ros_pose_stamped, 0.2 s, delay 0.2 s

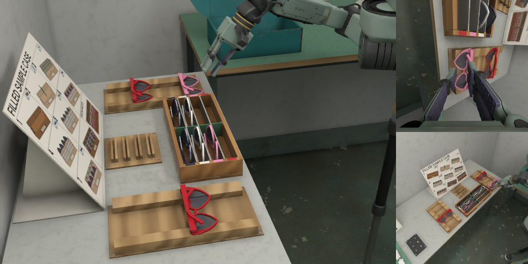R 661 -160 93, 58 16 -80, 77 21 60, 22. Base. Camera 582 1171 693, 8 -85 -52, -100 -7 -3
pose: {position: {x: 0.6613, y: -0.1598, z: 0.0930}, orientation: {x: 0.575, y: 0.755, z: 0.253, w: 0.189}}
gripper: {position: 0.0220}
base: {forward: 0.0000, left: 0.0000, turn_left: 0.000}

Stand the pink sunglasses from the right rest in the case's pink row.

pose: {position: {x: 0.6636, y: -0.2243, z: 0.0724}, orientation: {x: 0.573, y: 0.738, z: 0.282, w: 0.219}}
base: {forward: -0.0001, left: 0.0002, turn_left: 0.000}
